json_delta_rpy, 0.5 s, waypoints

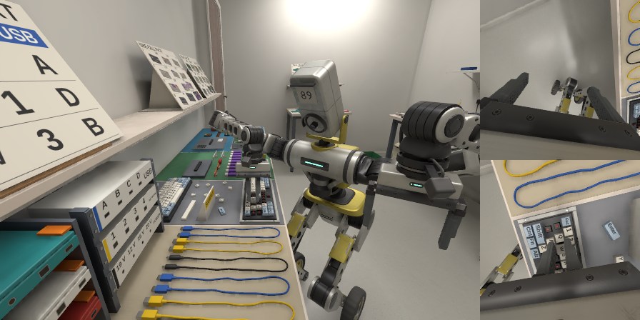R 387 -66 859, 17 16 -97, 68 -73 0, 17. L 400 340 954, 0 0 -100, 19 -98 0, 110. Base. Camera 865 384 1239, -64 -68 -35, -72 69 -4

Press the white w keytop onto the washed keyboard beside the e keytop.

{"right": {"position": {"x": 0.1, "y": -1.2, "z": -12.2}, "rotation": {"roll": 0.0, "pitch": 0.0, "yaw": 0.4}, "grip": 0.13}, "left": {"position": {"x": 0.0, "y": 0.3, "z": -0.3}}}
